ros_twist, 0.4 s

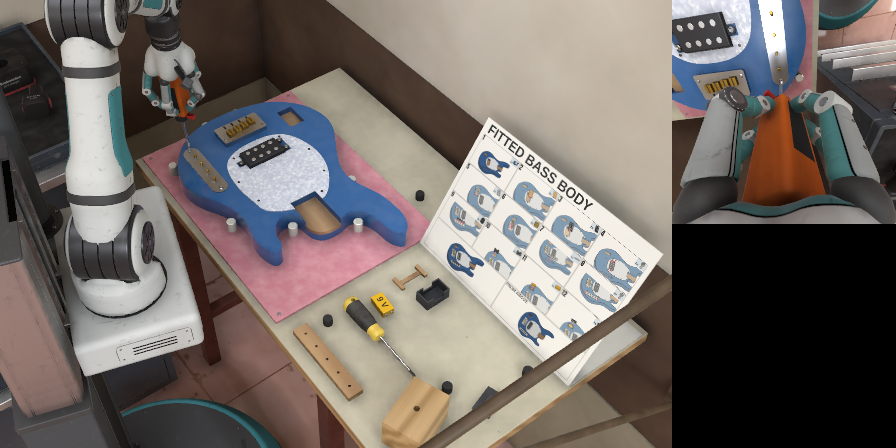R 247 473 185, -2 2 -100, -70 71 3, 37, tips 0 -30 145, 25 -10 146, 17 20 146, -8 23 145, -25 -5 145. Base. Camera 119 -972 1354, 21 64 -74, 94 -33 -2

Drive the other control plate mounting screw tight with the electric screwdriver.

twist: {linear: {x: -0.002, y: 0.000, z: -0.001}, angular: {x: 0.00, y: 0.00, z: 0.00}}
gripper: {position: 0.022}
thumb: {thumb_x: 0.000, thumb_y: 0.000, thumb_z: 0.000}
index: {index_x: 0.000, index_y: 0.000, index_z: 0.000}
middle: {middle_x: 0.000, middle_y: 0.000, middle_z: 0.000}
ring: {ring_x: 0.000, ring_y: 0.000, ring_z: 0.000}
little: {little_x: 0.000, little_y: 0.000, little_z: 0.000}
cmd_vel: {linear: {x: 0.000, y: 0.000}, angular: {z: 0.000}}
